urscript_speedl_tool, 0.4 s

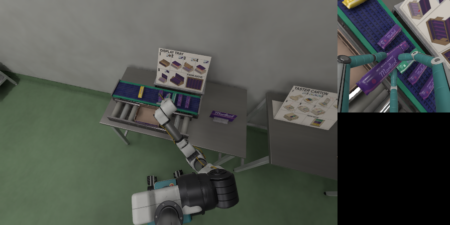R -27 996 627, -9 76 64, 99 -1 16, 30, tips 0 -24 199, 15 9 198, -21 12 199. Base. Head -10 62. Camera 1111, 0 88 47, 100 0 0

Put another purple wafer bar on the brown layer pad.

speedl(in_tool([-0.025, -0.231, -0.012, 0.18, 0.15, 0.21]), a=5)
rq_move(232)
set_thumb([-0.003, 0.003, -0.001])
set_index([0.000, 0.000, 0.000])
set_middle([0.000, 0.000, 0.000])
set_base([0.000, 0.000, 0.000])
set_head([0.00, 0.00])
